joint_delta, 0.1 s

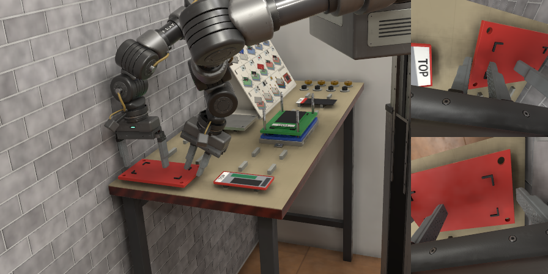R joints 80 -15 -131 30 -60 32 -95, 616 -34 40, -7 4 -100, 86 -50 -8, 110. L joints 82 11 -120 104 -46 -37 55, 491 38 40, 37 -21 -91, 78 -45 42, 26. Torso joints 803. Base. Camera 520 1258 569, -5 -94 -35, -99 8 -9

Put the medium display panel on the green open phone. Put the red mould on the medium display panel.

R489494488487509505502500 L490499498486512498485500 B500500500
